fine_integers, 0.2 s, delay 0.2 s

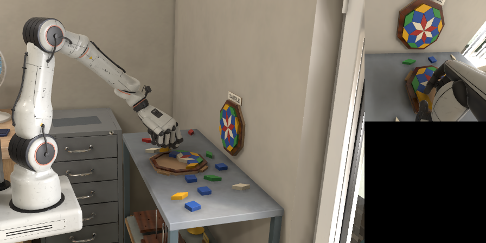R 569 146 39, 18 14 -97, 61 -79 0, 8, tips 24 45 154, 26 85 157, 9 64 89, -15 61 80, -31 60 72. Base. Camera -21 -1311 618, 39 87 -28, 92 -40 3
56912,14645,3871,-28879,-9818,-3275,807,2435,4475,15430,2567,8459,15713,907,6365,8910,-1464,6063,7958,-3149,5989,7199,0,0,0

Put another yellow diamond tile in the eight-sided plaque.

56762,14495,3695,-28994,-9732,-3164,0,2464,5019,15218,2662,7866,15417,909,6373,8909,-1497,6103,7951,-3091,5984,7179,-2,-11,0
